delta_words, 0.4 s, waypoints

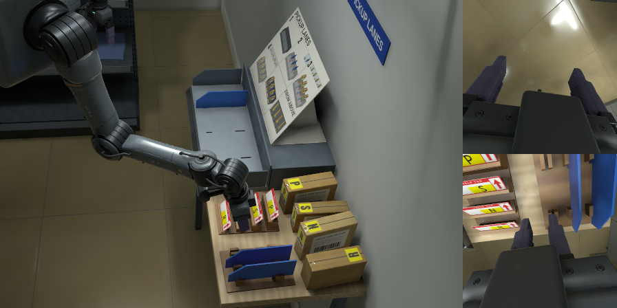R 117 1258 981, 22 98 4, 17 1 -99, 26. L -417 1243 1852, 0 100 0, 75 0 -66, 94. Base. Camera 1397, 5 71 70, 100 -7 0

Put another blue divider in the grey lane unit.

R right 10 down 1 near 47 tipaway 0 B500500500
